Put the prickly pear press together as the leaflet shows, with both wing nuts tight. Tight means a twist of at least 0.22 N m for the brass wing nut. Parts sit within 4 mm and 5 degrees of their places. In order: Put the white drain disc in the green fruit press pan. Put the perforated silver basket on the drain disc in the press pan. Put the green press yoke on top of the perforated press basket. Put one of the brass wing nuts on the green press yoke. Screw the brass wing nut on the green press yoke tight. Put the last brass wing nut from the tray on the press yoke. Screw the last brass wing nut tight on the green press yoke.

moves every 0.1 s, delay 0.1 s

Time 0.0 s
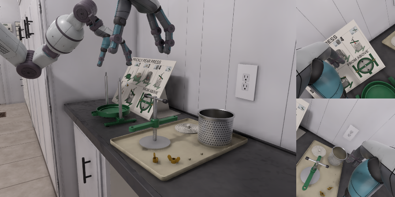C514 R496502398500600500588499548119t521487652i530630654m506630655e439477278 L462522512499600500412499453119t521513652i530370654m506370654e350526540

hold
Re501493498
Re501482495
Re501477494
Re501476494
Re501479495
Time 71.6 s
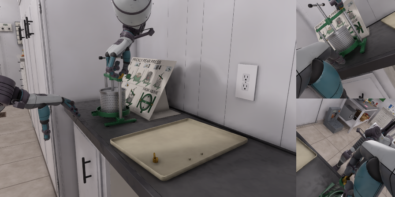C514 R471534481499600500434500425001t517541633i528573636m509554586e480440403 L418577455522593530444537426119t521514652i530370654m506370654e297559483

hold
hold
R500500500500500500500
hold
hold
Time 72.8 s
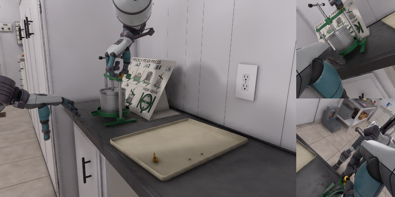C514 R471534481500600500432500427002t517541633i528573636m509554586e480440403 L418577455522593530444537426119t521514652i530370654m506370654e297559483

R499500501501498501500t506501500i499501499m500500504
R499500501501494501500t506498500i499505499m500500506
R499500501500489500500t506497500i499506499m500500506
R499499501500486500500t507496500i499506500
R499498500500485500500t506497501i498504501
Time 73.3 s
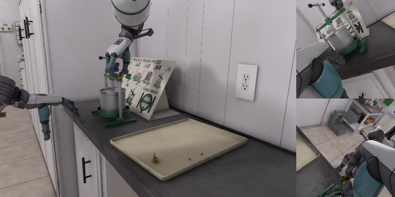C514 R470534481499600500442500418006t521539633i527577635m509554593e480440404 L418577455522593530444537426119t521514652i530370654m506370654e297559483

R500496499500486500500t505498501i499503501
R501493499500489500500t503499500i499500500
R501487499500494500500i500499500
R501483497500498499500t499502500i500498500
R504482490500502499500t498503499i500499499m500500499
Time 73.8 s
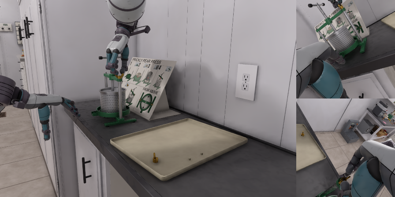C514 R470530481499600500459500409011t526536633i526580635m509554593e479437406 L418577455522593530444537426119t521514652i530370654m506370654e297559483

R508485482500505500500t499505498i501496498m500500497
R514491472500509501500t500508497i501494497m500499496e507490472
R517498463500512501500t499501501i500499501m500500501e509495462
R520508458500514500500t500499501i500499501m500501501
R520518456499515500500t499497502i499503502m500501502
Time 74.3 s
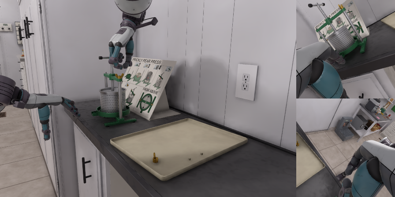C514 R477525467500600501446500416002t525542632i527575634m509553591e482432392 L417577455522593530444537426119t521514652i530370654m506370654e297559483

R520524458499514500500
R519528459500513501500m500500501
R519529459500513501500e502512462
R519530459500514500500
R519530460500514499500
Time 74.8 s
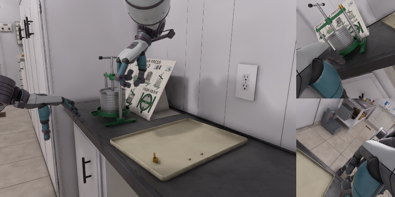C514 R488539444499600500426499433006t524540634i526578635m509554593e485439370 L418577455522593530444537426119t521514652i530370654m506370654e297559483

R519531460500513500500
R519530459500513500500
R519530459500513500500
R518530459500513500500e496513471
R518530460500513499500e496512475
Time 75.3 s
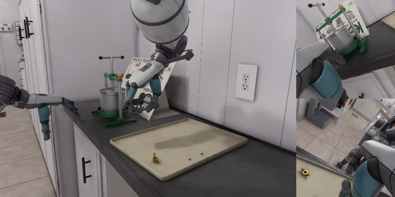C514 R498556422499600500411499454006t524539634i526578635m509554593e485448352 L418577455522593530444537426119t521514652i530370654m506370654e297559483

R518531461500513499500e495514476
R517530464500512500500
R514529470500510500500
R511524477500507499500
R506518486500504499500
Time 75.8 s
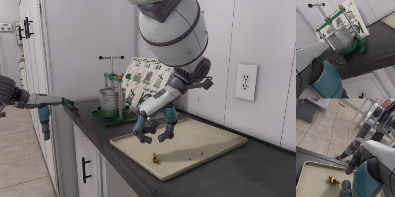C514 R507573403499600500403499475006t524540634i526578635m509554593e482456340 L418577455522593530444537426119t521514652i530370654m506370654e297559483

R502513494
hold
R500502500
R500500500
R500500500500501500500
